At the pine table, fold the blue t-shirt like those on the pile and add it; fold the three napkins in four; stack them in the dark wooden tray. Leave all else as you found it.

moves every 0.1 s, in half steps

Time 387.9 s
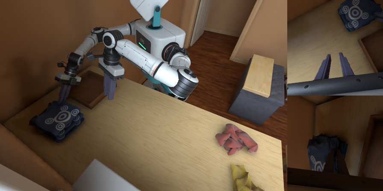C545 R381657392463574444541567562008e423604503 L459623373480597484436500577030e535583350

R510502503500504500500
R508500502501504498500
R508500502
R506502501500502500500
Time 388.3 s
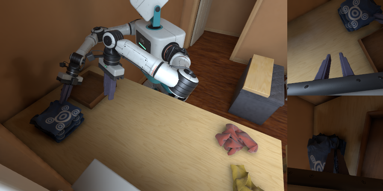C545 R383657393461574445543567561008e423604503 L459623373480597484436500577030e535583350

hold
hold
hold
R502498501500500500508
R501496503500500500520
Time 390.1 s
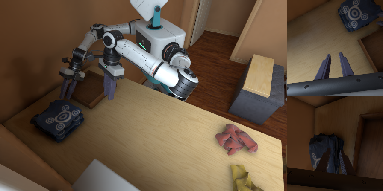C545 R386651398461574446543567560032e421601508 L459623373480597484436500577030e535583350

R519470524502498501500
R520466526507494499500
R521464525511488497500
R524464524515484497500
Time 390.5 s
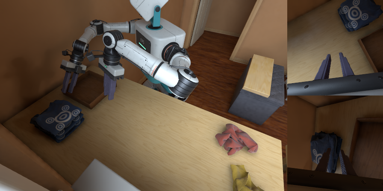C545 R391644403465578448540563567032e420596513 L459623373480597484436500577030e535583350

R524464522517484498500
R524462519518484496500
R525464518518484496500
R525470513517484498500
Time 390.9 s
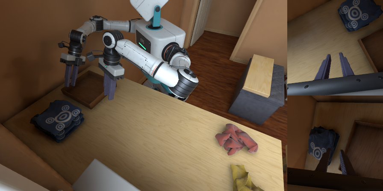C545 R396636408473585455532552579032e421589513 L459623373480597484436500577030e535583350

R519474510513488498500
R514480508508492498500
R509488505507494499500
R505494503
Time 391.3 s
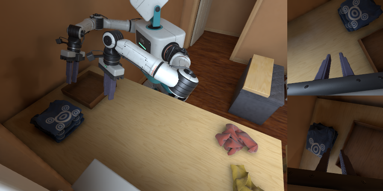C545 R399632409476588459527547584032e422586511 L459623373480597484436500577030e535583350

hold
hold
hold
B499500500
B491500500
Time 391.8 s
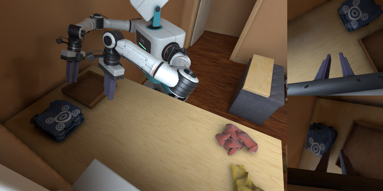C545 R400632409476588459527547584032e422586511 L459623373480597484436500577030e535583350

B477500500
B462500500
B451500500
B448500500
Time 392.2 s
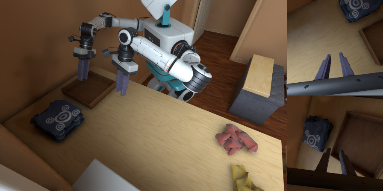C545 R416632417476588459527547584032e436586517 L475623381480597484436500577030e549583357

B452500500
B461500500
B475500500
B491500501
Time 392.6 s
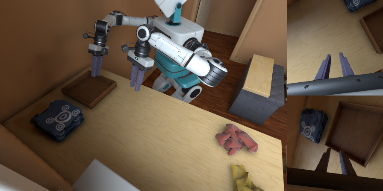C545 R429631424476588459527547584032e452586525 L489623387479596484436500577030e565583364

B500500506
B502500515
B501500525
R504498497 L503498499 B500500535
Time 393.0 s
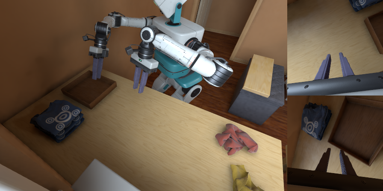C545 R433632416479588457522547586032e451586520 L495623383481597482432500573030e571583364

L501500498 B500500544
R501500498 B500500552
L503500499 B500500559
R501500498 B499500565
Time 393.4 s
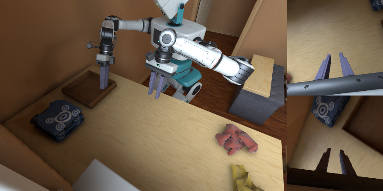C545 R449632395486588455507547588032e449586502 L516623373484597480421500561030e592583367

B499500571
B500500575
B500500577
B500500577
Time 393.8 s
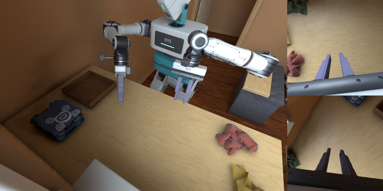C545 R476632372497588453487546588032e451586476 L546623366489597476409500541030e621583378

B500500577
B500500577
R500500500 B500500574
B500500570
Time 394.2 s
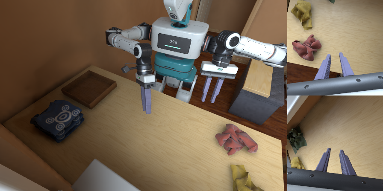C545 R508632355508588453467546582032e460586450 L578623366495597475402499518030e648583395

L500500500 B500500565
B500500559
B500500551
R497500501 B500500543
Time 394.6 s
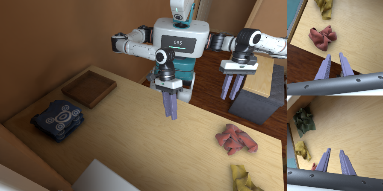C545 R534632348516588455453546575032e470586432 L600623371499597474400499501030e665583413

L498500499 B500500534
B500500525
L497500501 B500500515
R497500501 L497500501 B502500505
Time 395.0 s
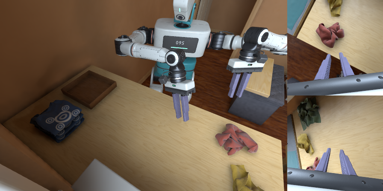C545 R544632347519588457448547572032e476586425 L608623373501597474400499494030e672583422

B511500500
B526500499
B540500500
B548500501
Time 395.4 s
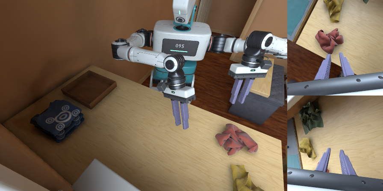C545 R541632334519588456448547571032e473586415 L606623361501597474400500494030e670583411

B548500501
L500500500 B541500500
B527500500
hold
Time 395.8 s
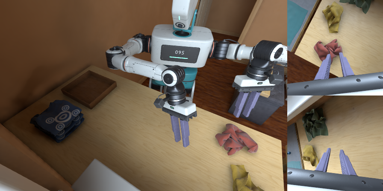C545 R538632318519588457448546572032e470586397 L603624345501597475400500494030e666583394

hold
hold
hold
hold
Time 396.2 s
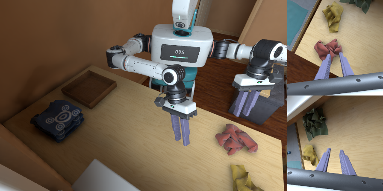C545 R538632319519588457448547571032e470586398 L603623346501597474400500494030e667583394

hold
R500500500
R500504496498496504500
R503508490494490506500
R505514482492484511500
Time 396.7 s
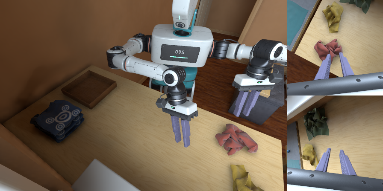C545 R539633318519587455443547567032e471586397 L603623346501597474400500494030e667583394

R504518475489480517503
R506520472486476518500
R506520472486476518500
R503522472486476518500
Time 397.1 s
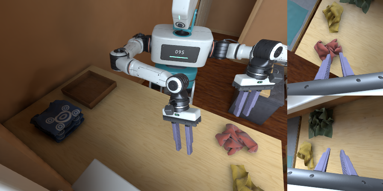C545 R540637312515585449426544551035e474588396 L603623346501597474400500494030e667583394

R506522472486476518500
R508520472486476518500
R508520472486476518500
R505520473487476516500
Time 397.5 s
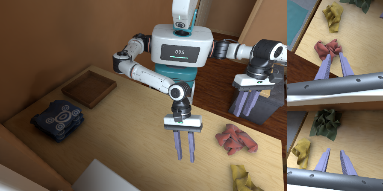C545 R542642306514582444414538534035e477590395 L603623346501597474400500494030e667583394

R505522473489476517503
R506520472486478518500
R506520472486478518504
R505522473486476518500
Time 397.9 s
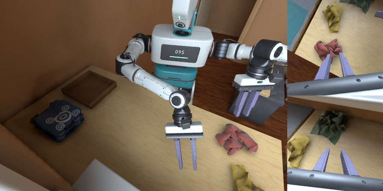C545 R543647299514577438404527511039e479593394 L603623346501597474400500494030e667583394

R505520473486476518500
R505520473486476518500
R506520472486476518500
R508522472489476517500
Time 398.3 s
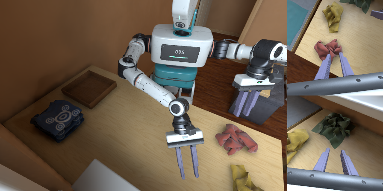C545 R545652293517573433401514490039e482597393 L603623346501597474400500494030e667583394

R505520473487478516503
R503516477488480514500
R505514482492484511500
R505510487493488510500
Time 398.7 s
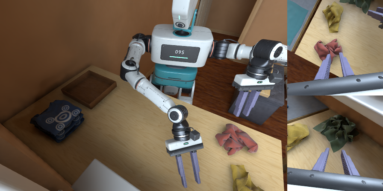C545 R546655288519569430403502476042e484600392 L603623346501597474400500494030e667583394

R503506490494492506500
R500504496
hold
hold
hold
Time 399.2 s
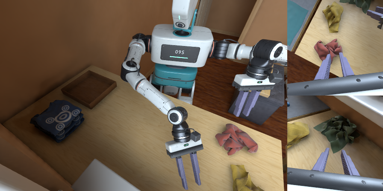C545 R546656287520568430404500473042e485601392 L603623346501597474400500494030e667583394

R501502494
R502506488
R504512480
R505518473500500500497
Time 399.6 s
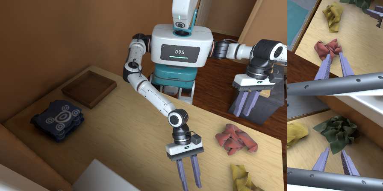C545 R546657286520568430404500473042e488602392 L603623346501597474400500494030e667583394

R506522472
R506524472
R504526475
R504528480
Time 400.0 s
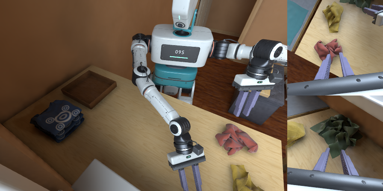C545 R548663279520568430404500473039e499608392 L603623346501597474400500494030e667583394

R504526484
R504522488
R501518494
R500512496
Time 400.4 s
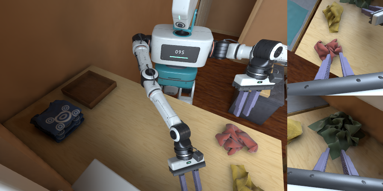C545 R548668276520568430404500473039e508612393 L603623346501597474400500494030e667583394

hold
R500506500500500500497
R499506502500500500509
hold
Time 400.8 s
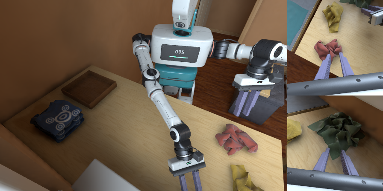C545 R548668276519568429404499473036e509612394 L603623346501597474400500494030e667583394

R501506503
hold
hold
hold
R499506502503500499490
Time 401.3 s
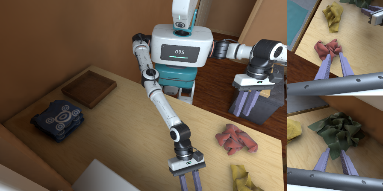C545 R548668276520567429404500473038e509612393 L603623346501597474400500494030e667583394

hold
hold
hold
hold
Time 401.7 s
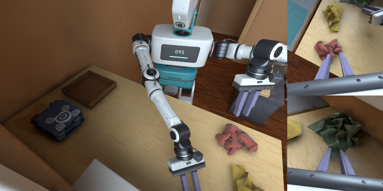C545 R548668276520568429404500473028e509612394 L603623346501597474400500494030e667583394

hold
R501506503502500501490
hold
hold
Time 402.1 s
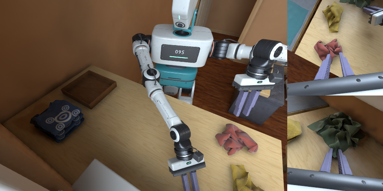C545 R548668276519568429404499473018e510612394 L603623346501597474400500494030e667583394

hold
R503506504501500498491
R503506504501500498491
R499506502503500499495
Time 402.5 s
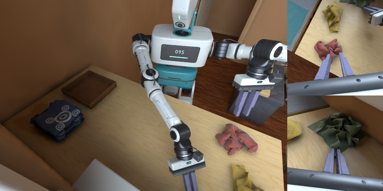C545 R548668276520567429404500473002e508612393 L603623346501597474400500494030e667583394

hold
hold
hold
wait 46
R498498508 L496502495500502500503
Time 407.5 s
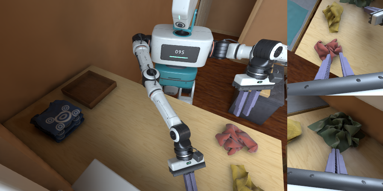C545 R548668276520568429404500473002e509612394 L603623346501597474400500494030e667583394

R493488517504500500500 L492502494500504500509
R483472527506500501500 L486504488500506500500
R479462539508500502500 L480506482500510500511
R472474548510500503500 L476508481500512500500
